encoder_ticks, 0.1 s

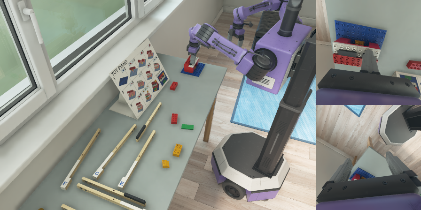R joints 110 65 76 134 -48 -105 40, 364 -196 902, 0 0 -100, -88 48 0, 94. L joints 109 3 51 73 -37 -73 90, 546 4 806, 1 0 -100, -24 97 0, 0. Torso joints 661. Base. Camera -211 1339 1763, 47 -59 -66, -79 -61 -1
3305,2782,2908,3571,1505,850,2501,94,3288,2083,2629,2879,1621,1214,3068,0,661,0,0,2048

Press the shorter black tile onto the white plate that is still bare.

3306,2781,2908,3567,1508,849,2500,94,3287,2082,2629,2876,1630,1208,3065,0,660,0,0,2048
